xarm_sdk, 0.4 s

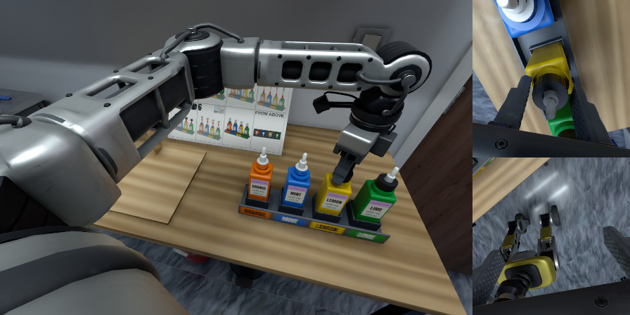R 310 -211 445, 0 0 -100, 0 -100 0, 110. L 481 50 154, 0 0 -100, 99 -14 0, 44. Base. Head 37 42. Camera 107 50 464, 59 45 -67, 60 -80 0
right.set_servo_cartesian([309.5, -211.4, 444.5, -180.0, 0.0, 0.0])
right.set_gripper_position(850)
left.set_servo_cartesian([480.8, 50.3, 153.6, -179.8, -0.1, 82.2])
left.set_gripper_position(337)
base.move(0.0, 0.0, 0.0)
head.move(37.0, 42.1)

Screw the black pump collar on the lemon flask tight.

right.set_servo_cartesian([309.9, -211.7, 444.2, -180.0, 0.0, 0.0])
left.set_servo_cartesian([481.3, 49.9, 153.7, -179.8, -0.1, 132.4])
base.move(-0.2, 0.0, 0.0)
head.move(36.8, 42.0)
